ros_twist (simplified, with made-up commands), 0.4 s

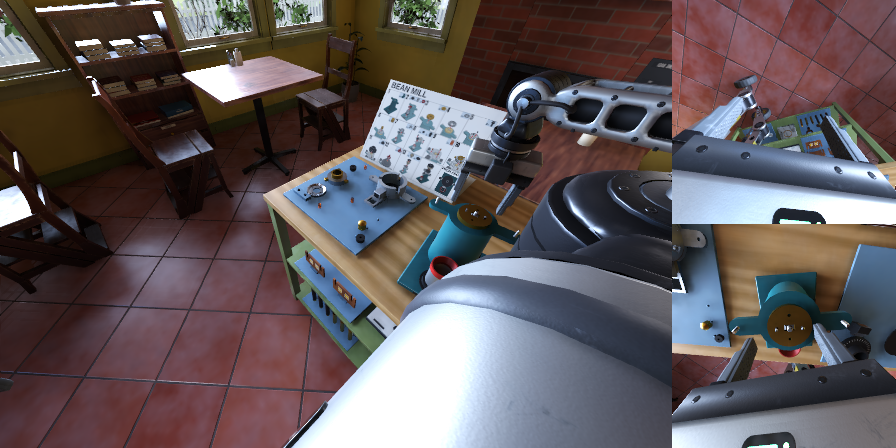R 186 -536 999, 0 0 -100, -94 -33 0, 80. L 359 241 1004, 0 0 -100, 87 -50 0, 110. Base. Head -42 47. Camera 98 -53 1344, 51 -46 -73, -67 -74 0

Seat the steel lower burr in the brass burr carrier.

right_twist: {linear: {x: 0.221, y: 0.066, z: 0.031}, angular: {x: 0.01, y: 0.01, z: -0.15}}
right_gripper: {position: 0.088}
left_twist: {linear: {x: 0.000, y: 0.000, z: 0.000}, angular: {x: 0.00, y: 0.00, z: 0.00}}
left_gripper: {position: 0.110}
cmd_vel: {linear: {x: 0.000, y: 0.000}, angular: {z: 0.000}}
head: {pan: 0.00, tilt: 0.00}
